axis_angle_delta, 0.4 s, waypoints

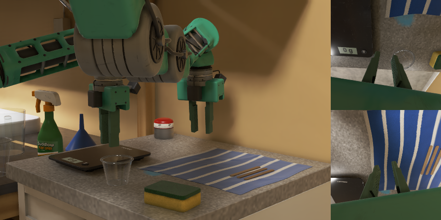R 645 -151 73, 8 -1 -100, -11 -99 1, 30. L 423 -7 73, 0 0 -100, -54 -84 0, 30. Base. Camera -541 -569 324, 91 40 -15, 40 -92 0

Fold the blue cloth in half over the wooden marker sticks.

right position: 0.0 0.1 0.0; rotation: 0.78 -0.57 0.26 0.1
left position: 0.0 0.0 0.0; rotation: 0.94 0.34 0.04 0.1
base: 6.4 -8.3 7.6
